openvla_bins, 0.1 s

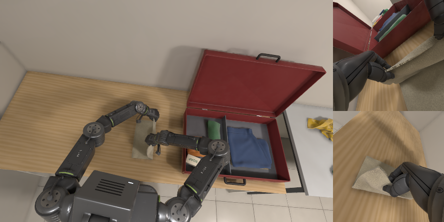R -96 214 1104, 4 51 86, -91 -33 24, 0, tips 11 30 103, 17 38 104, 3 40 106, -11 39 102, -23 40 92. L -80 60 1175, -2 44 90, -100 2 -3, 0, tips 13 -33 105, 19 -44 106, 2 -40 105, -11 -38 103, -23 -40 91. Base. Camera 1965, 12 -44 -89

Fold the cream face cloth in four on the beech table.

124 128 130 127 133 124 0 128 128 128 128 128 128 128 128 128 128 128 128 128 128 128 124 128 130 128 131 127 0 128 128 128 128 128 128 128 128 128 128 128 128 128 128 128 128 128 128
